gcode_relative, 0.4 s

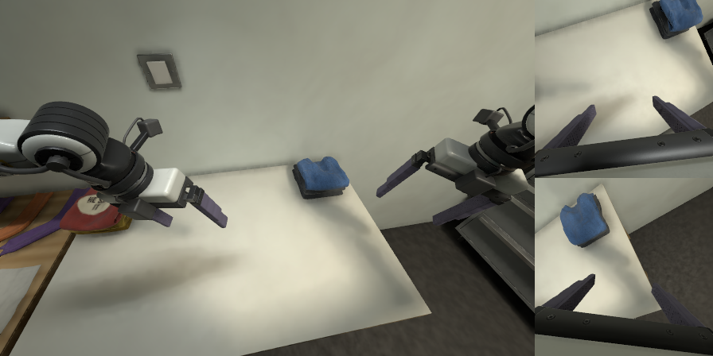R 442 -314 201, 16 18 -97, -36 -90 -23, 127. L 375 177 201, 20 -21 -96, -8 -98 20, 127. Base. Head 3 46. Camera 151 4 573, 70 3 -72, 5 -100 0

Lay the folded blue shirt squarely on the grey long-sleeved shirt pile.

M2
